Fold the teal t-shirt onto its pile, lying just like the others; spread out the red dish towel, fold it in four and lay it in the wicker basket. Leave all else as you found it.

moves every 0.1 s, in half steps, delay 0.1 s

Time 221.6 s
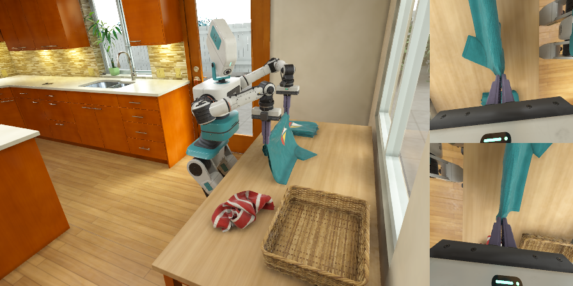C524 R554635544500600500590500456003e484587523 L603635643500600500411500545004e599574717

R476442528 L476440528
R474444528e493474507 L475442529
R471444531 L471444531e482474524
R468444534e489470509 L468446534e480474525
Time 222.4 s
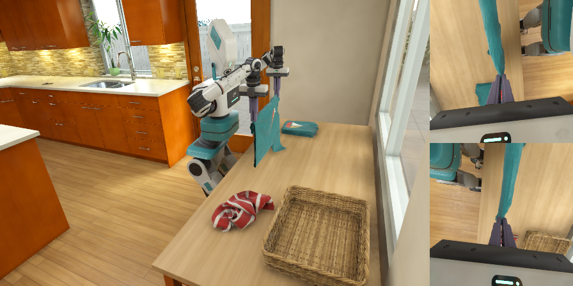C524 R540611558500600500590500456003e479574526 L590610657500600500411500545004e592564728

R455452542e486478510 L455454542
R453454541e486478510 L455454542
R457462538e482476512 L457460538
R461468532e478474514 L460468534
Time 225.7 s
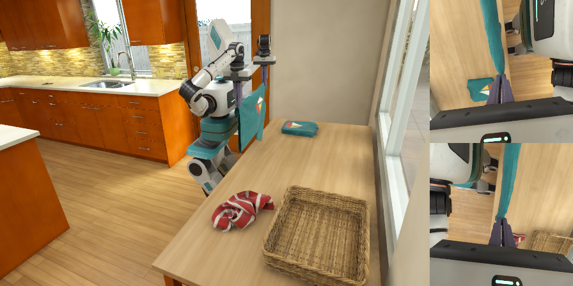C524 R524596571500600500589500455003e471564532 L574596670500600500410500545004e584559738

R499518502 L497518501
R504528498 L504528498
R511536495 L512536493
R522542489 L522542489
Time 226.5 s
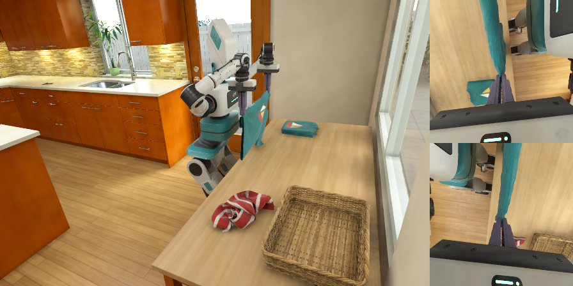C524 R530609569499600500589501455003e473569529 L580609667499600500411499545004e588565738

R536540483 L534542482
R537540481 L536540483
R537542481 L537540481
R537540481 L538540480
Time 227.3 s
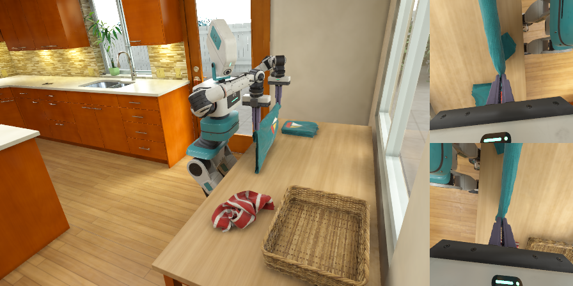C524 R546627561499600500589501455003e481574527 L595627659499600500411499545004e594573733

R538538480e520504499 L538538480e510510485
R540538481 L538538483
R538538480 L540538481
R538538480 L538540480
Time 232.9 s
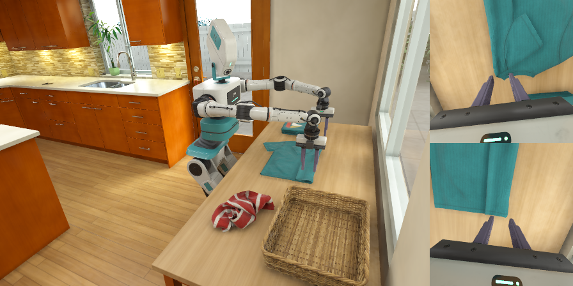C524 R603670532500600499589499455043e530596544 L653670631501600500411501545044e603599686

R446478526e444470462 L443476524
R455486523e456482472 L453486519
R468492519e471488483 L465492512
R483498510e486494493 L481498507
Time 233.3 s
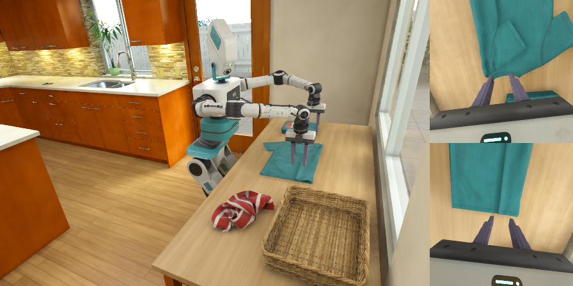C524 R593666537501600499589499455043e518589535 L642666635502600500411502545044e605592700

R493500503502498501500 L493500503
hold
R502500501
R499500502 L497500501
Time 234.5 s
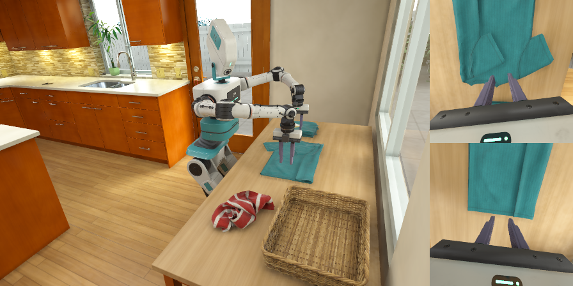C524 R578667544501600500589499455038e507587529 L616667638501600500404501528037e604588711

R452510528e465496488 L412512513501478503500
R453514526502500501497 L414512512499478502500
R454516525 L419514513499478502500
R454518525 L422518512501478503496
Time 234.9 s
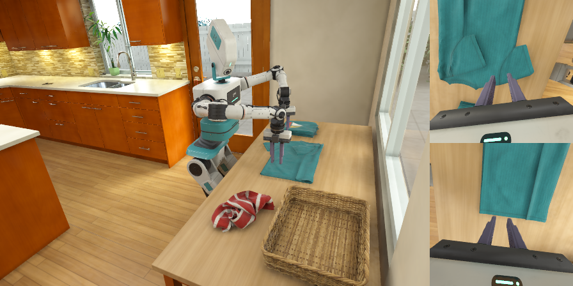C524 R568669550501600500589500455031e499587526 L597669641501600500401501512034e604586714

R456520526 L423520513501480503500
R460524524 L429524512501480503500
R465534522 L439534512501484503500e501502484
R470542519 L450542510500490500500e503510481
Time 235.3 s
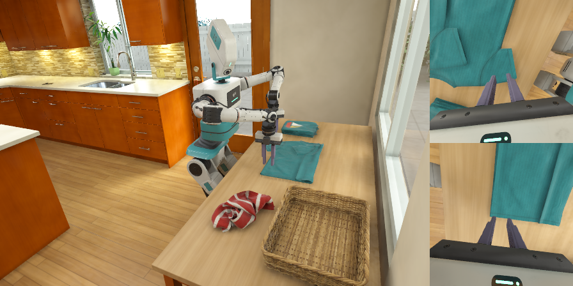C524 R559674555500600500589500455031e493589524 L581674643500600500400500497030e604587713

R478538514 L463538509500494500500e504516483
R486530510 L475530505
R494516505 L489516502499498502500
hold
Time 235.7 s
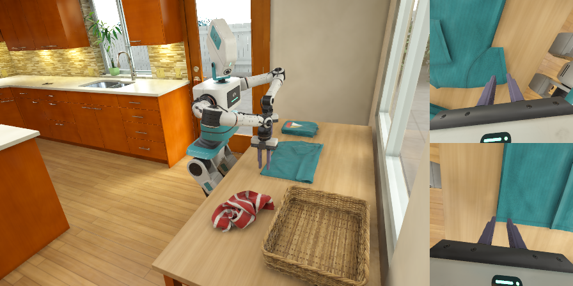C524 R554682558500600500589500455031e491591523 L574682645500600500400500493030e605589709

hold
R500500500
L500500500
R500504500 L500504500
R500508500 L499508502
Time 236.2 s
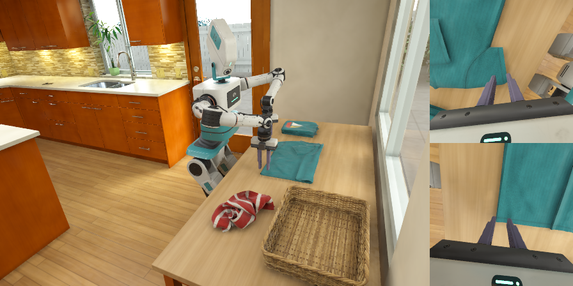C524 R554682558500600501589500455031e491592523 L574682645499600499400499493030e605590709

R500512500 L499512502501500498500
R499516502 L502516501
R499520502 L502520501
R500522500 L501522503
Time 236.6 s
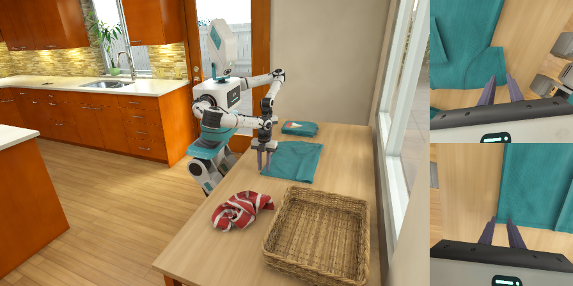C524 R554685558500600501589500455031e492593523 L574685645500600500400500492030e605591708

R502520501 L499520502
R502516501 L500516500500498500500
R500512500499498502500 L500512500
R500510500 L499510502
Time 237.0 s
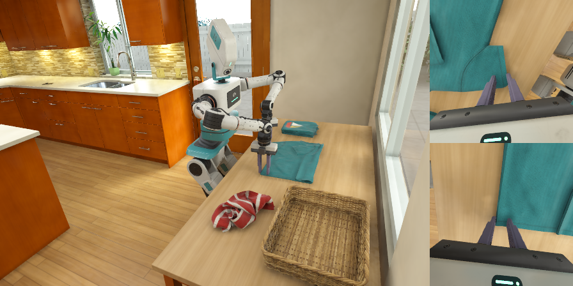C524 R554689558500600500589500455031e493595523 L574689645500600500400500492030e605594708

R500506500500500500497
R500502500501500498508e497494501
R500500500500500500500
hold
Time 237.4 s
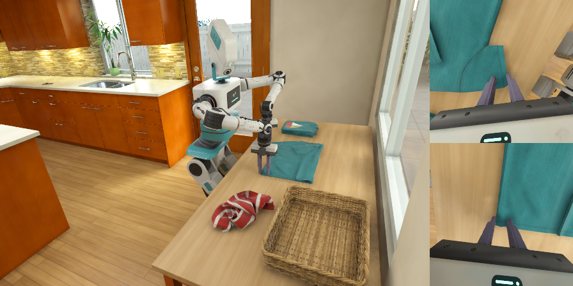C524 R554690558500600500590500456030e494594523 L574690645500600500400500492030e605595708

hold
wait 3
R500502500 L500502500
R500504500 L500504500
hold
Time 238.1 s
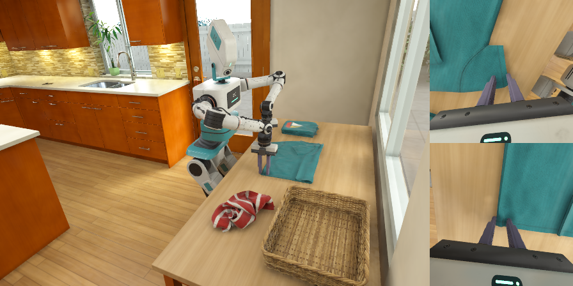C524 R554690558499600500590501456030e494594524 L574690645500600500400500492030e605595708

R500504500 L500504500
L502506501
R500506500
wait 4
R500504500500500500493 L500504500503500499492
hold
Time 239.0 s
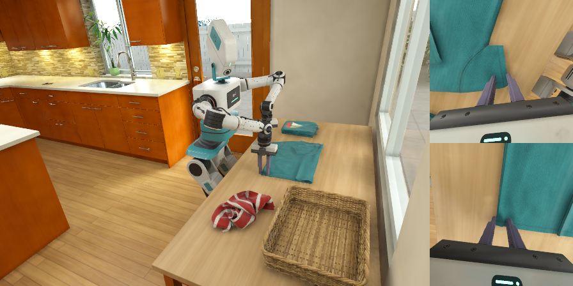C524 R554690558500600500590500456029e494594524 L574690645500600500400500492030e605595708

L500506500500500500500
R500506500502500501504
R498506499502500501507
R497504501
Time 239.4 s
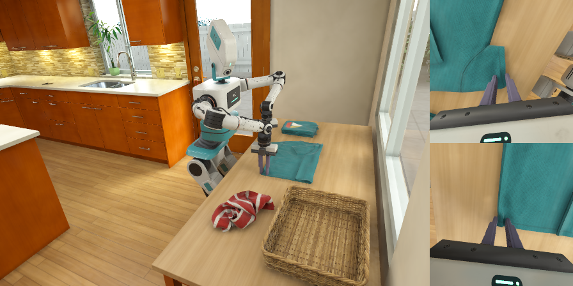C524 R555690558500600500590500456022e494594524 L574690645500600500400500492023e605595707

R497504501500500500492 L502506501500500500492
hold
R498506499
hold
R497504501501500503494 L502506501502500501494
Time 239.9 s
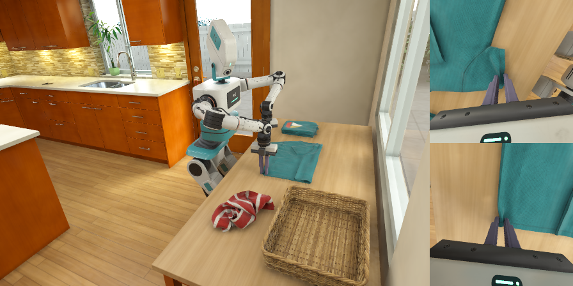C524 R555690558501600500590499456015e494594524 L574690645500600500400500492015e605595708

hold
R498506499
hold
L500506500500500500495
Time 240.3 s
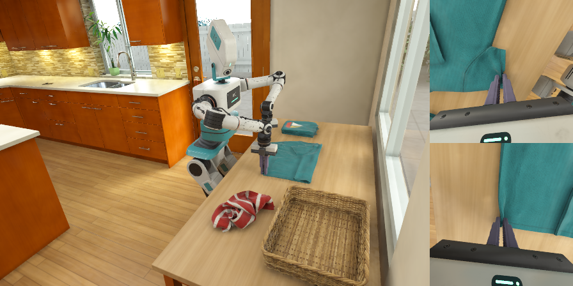C524 R554690558500600500590500456008e494594524 L574690645500600500400500492009e605595708

L500508500
hold
hold
L499506502
L499506502500500500490
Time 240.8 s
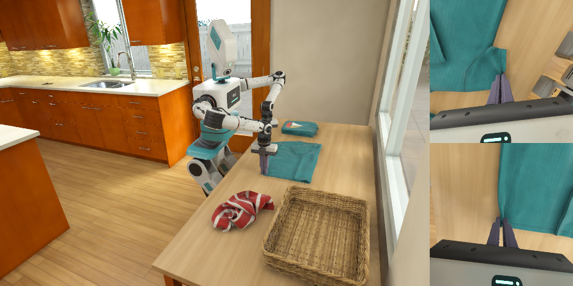C524 R554690558500600500590500456008e494594524 L574690645500600500400500492003e605595708

hold
L500508500
R497504501
L500506500
R498506499
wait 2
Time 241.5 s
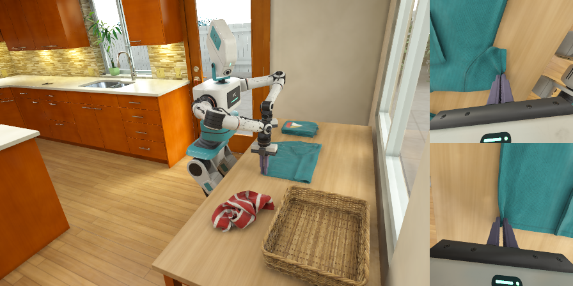C524 R554690558500600500590500456008e494594524 L574690645500600500400500492003e605595708

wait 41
R500502500 L500498500
R500498500 L500488500500502500500
R500494500 L504474498500504500500
R501488498500502500495 L507464497500504500500
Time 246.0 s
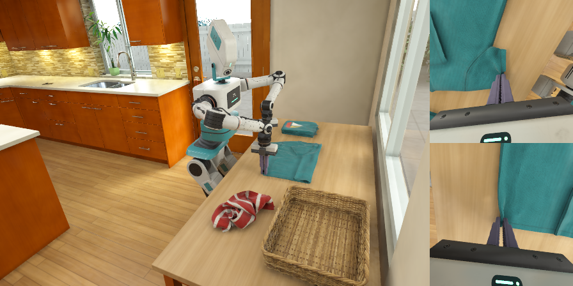C524 R554690558500600500590500456008e494594524 L574688645500600500400500493003e605595708

R504484498 L511458495500506500500
R504482498 L513456492500508500500
R505482496 L518454491500510500500
R509484494 L522456489500512500500
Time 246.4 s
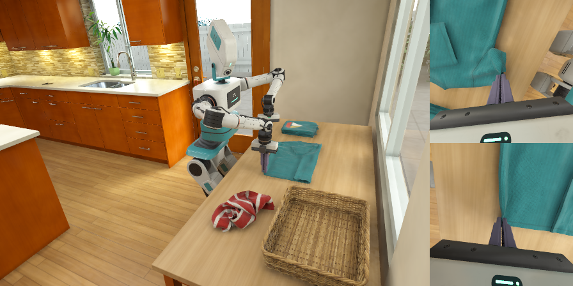C524 R555686558500600500589500455003e494593524 L576679644500600500400500498003e605590710

R511484495 L527460485500514500500e496476502
R512484496 L531462483500514500500
R513486495 L533466484500516500500
R513488492 L536470483501518498500
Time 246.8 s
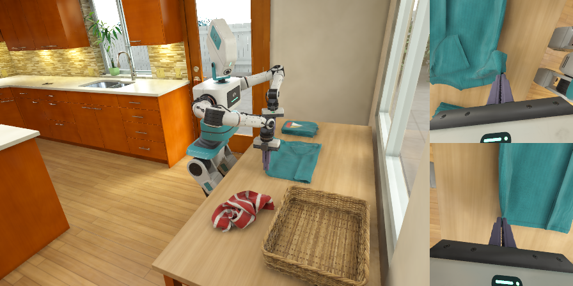C524 R558682557500600500589500455003e494591524 L582670641500600500400500508003e604585711

R513488492 L538472480501518498500
R514490493 L540474481500518500500
R514492493 L541478479500520500500
R514492493 L543482479500520500500
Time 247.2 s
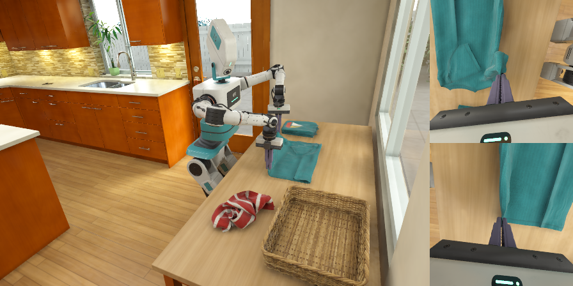C524 R561680555500600500589500455003e496591524 L591664637500600500402500522003e603584710

R516492491 L542484478498522499500
R516494491 L545486477498522499500
R517496492 L545492477500522500500
R517498492 L545496477501522498500
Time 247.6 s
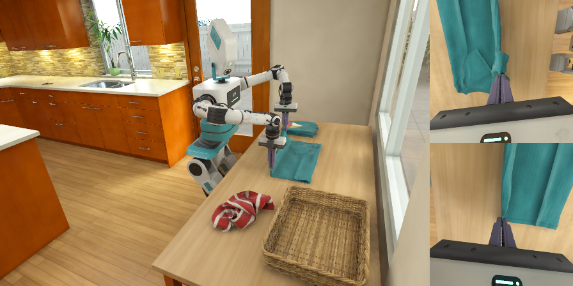C524 R564678553499600500589500455003e497590525 L601660632500600500407500537003e604584707

R516500491 L546500475499522497500
R516500491 L546502475498522499500
R517500492e509494504 L546506478498522499500
R517502492 L545508477500522500500
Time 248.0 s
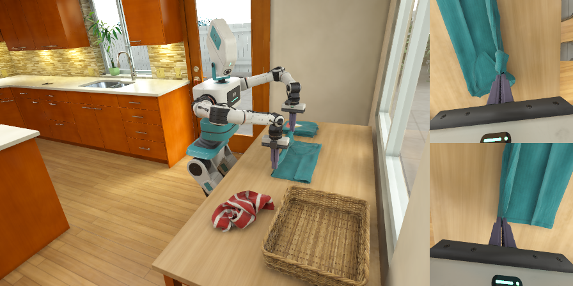C524 R568678552499600500589501455003e500591526 L611660627500600500415500552003e604587702

R517502490 L545510477500522500500
R516506491 L543514476498522499500
R514506493 L542520478499520497500
R514508493 L541526479499520497500
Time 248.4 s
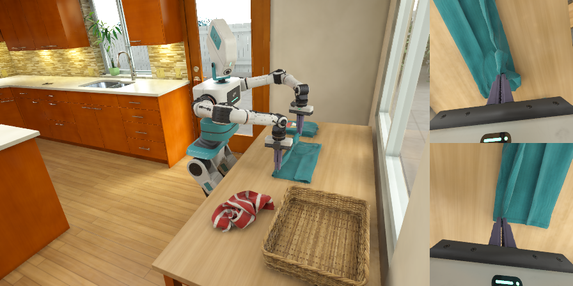C524 R571679550499600500589501455003e503590527 L620663622499600500425500566003e604590696

R514510493 L540530481498520499500
R513512495 L536534483498516499500
R511512495 L530538484500514500500
R509514494 L527540485501514498500
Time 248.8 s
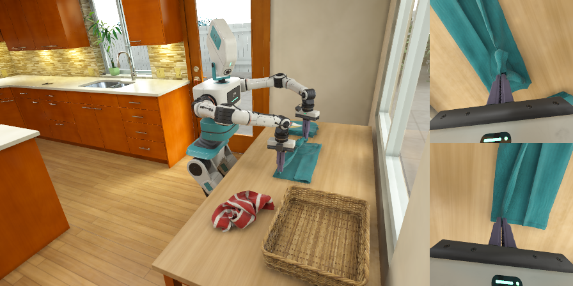C524 R574681549499600500589501455003e505592528 L628670618500600500434500575003e603595690

R508516496 L523542487499512497500
R507516497 L518544491498508499500
R506516499 L512542493500506500500
R504514498 L508538496500504500500
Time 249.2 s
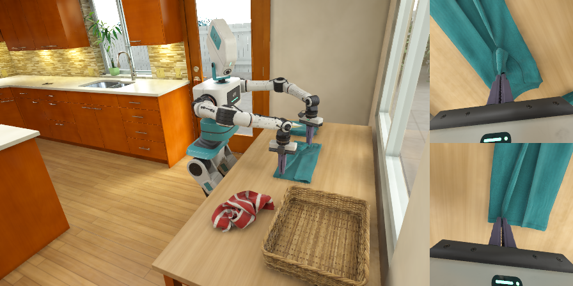C524 R576685548500600500589500455003e507594528 L633679616500600500440500580003e602601684

R501512498 L504530498500504500500
R500508500 L503522499
hold
hold
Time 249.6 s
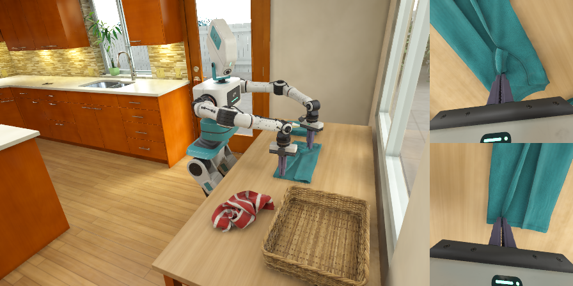C524 R576687548500600500589500455003e508595528 L634685615500600500442500581003e602605682

L500500500
hold
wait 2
R508500496501500498513 L504500493498500499514
R516500491501500498529 L508498488498500499530
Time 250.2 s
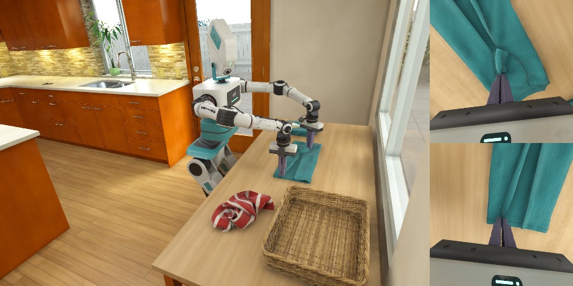C524 R576687547500600500589500455003e508595528 L634685615500600500442500581003e602605682

R517500490 L510500485
R516500491500498500500 L509500487
hold
R503500499 L502500497
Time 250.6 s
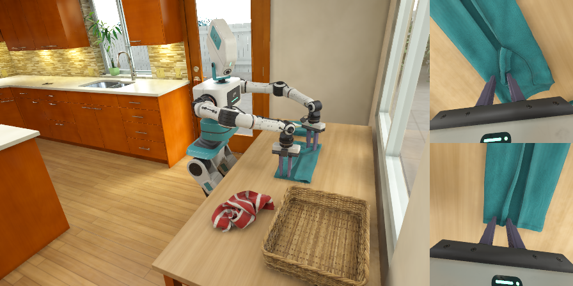C524 R580687545500600500590500456033e510596529 L636685612500600500442500581033e600606678

R500500500
L500500500
hold
hold
